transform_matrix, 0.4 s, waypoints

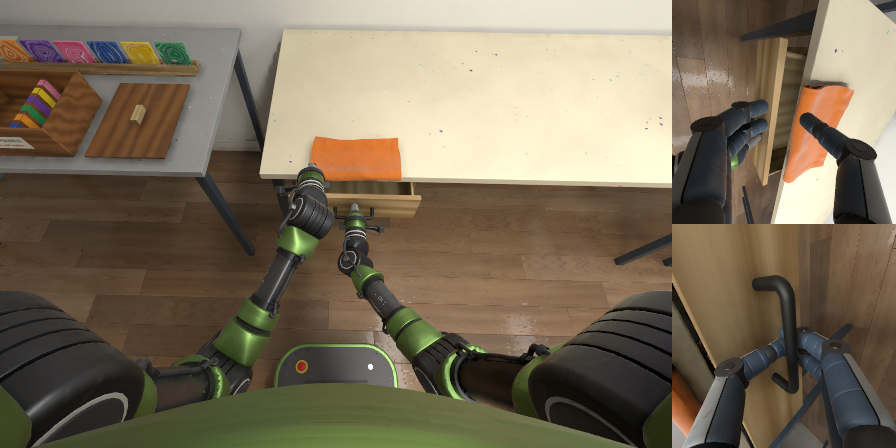R 584 -57 707, 71 -2 -70, -70 2 -71, 0, tips 0 0 140, 12 3 145, -12 4 145. L 566 60 887, 50 2 -87, 87 4 50, 34, tips 0 26 145, 12 -25 146, -12 -25 147. Base. Head 0 63. Camera 98 0 1602, 45 0 -89, 0 -100 0
right matrix: -0.026 -0.702 0.712 0.584 -1.000 0.019 -0.017 -0.057 -0.001 -0.712 -0.702 0.707; gripper: 0.000; thumb: 0.000 0.000 0.140; index: 0.012 0.003 0.145; middle: -0.012 0.004 0.145
left matrix: -0.046 0.866 0.498 0.566 0.999 0.039 0.024 0.060 0.001 0.498 -0.867 0.887; gripper: 0.034; thumb: 0.000 0.026 0.145; index: 0.012 -0.025 0.146; middle: -0.012 -0.025 0.147
base: 0.000 0.000 0.000
head: 0.001 1.100

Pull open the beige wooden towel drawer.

right matrix: -0.027 -0.808 0.588 0.415 -1.000 0.022 -0.015 -0.052 -0.001 -0.588 -0.809 0.711; thumb: 0.000 0.013 0.132; index: 0.012 -0.014 0.136; middle: -0.012 -0.012 0.137
left matrix: -0.046 0.866 0.499 0.566 0.999 0.039 0.024 0.060 0.001 0.499 -0.867 0.887; gripper: 0.035
